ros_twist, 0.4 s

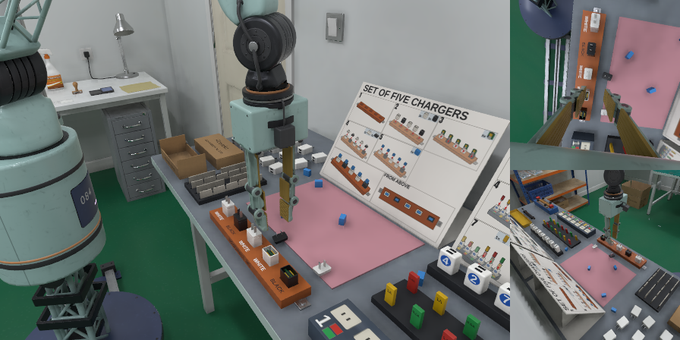R 628 -259 111, 1 1 -100, 90 43 1, 47. Base. Camera 573 -895 536, 3 89 -45, 100 -6 -5

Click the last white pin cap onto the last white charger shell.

twist: {linear: {x: 0.169, y: -0.116, z: -0.085}, angular: {x: 0.00, y: 0.00, z: 0.05}}
gripper: {position: 0.047}
cmd_vel: {linear: {x: 0.000, y: 0.000}, angular: {z: 0.000}}
